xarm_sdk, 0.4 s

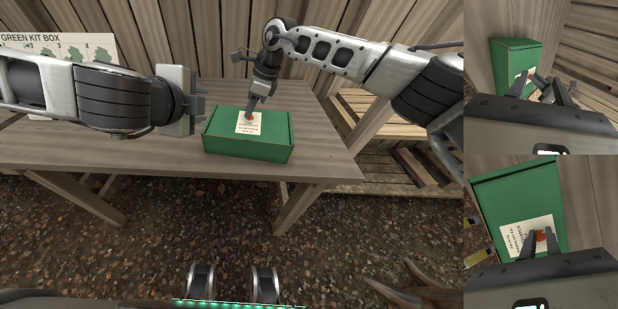R 557 -31 925, 6 25 -97, 99 -13 2, 20. L 441 89 1015, 83 -21 -51, 51 -8 86, 50. Base. Head 3 48. Camera 119 4 1207, 66 3 -75, 4 -100 0
right.set_servo_cartesian([557.0, -31.5, 925.2, 178.6, -14.8, 82.8])
right.set_gripper_position(152)
left.set_servo_cartesian([440.6, 88.8, 1015.2, 120.9, 2.3, 77.0])
left.set_gripper_position(385)
base.move(0.0, 0.0, 0.0)
head.move(2.5, 48.4)

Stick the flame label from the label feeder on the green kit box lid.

right.set_servo_cartesian([503.9, -24.6, 928.3, 178.4, -14.9, 82.9])
left.set_servo_cartesian([440.2, 88.6, 1015.8, 120.9, 2.3, 77.0])
